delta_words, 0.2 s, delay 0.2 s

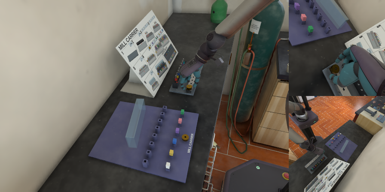R 130 625 711, 1 100 0, -98 1 -19, 23, tips 15 21 124, 15 73 125, 6 43 74, -10 40 66, -21 39 60. Base. Camera 673, -9 68 73, 99 13 0

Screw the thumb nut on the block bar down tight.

R right 1 up 1 away 2 tipnear 1 ccw 18 close 1t500500500i500500500m500500500r500500500l500500500 B500500500
